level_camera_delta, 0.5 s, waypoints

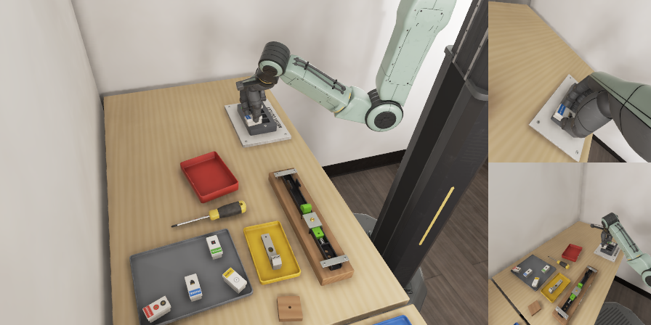R 38 683 972, 8 100 -6, -37 9 92, 21, tips 19 36 148, 30 77 149, 8 76 149, -14 52 67. Base. Camera 776, 1 68 74, 100 -1 0

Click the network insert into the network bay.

R525507570500504498485t502522493i498489497m500488496r500500500 B500500500
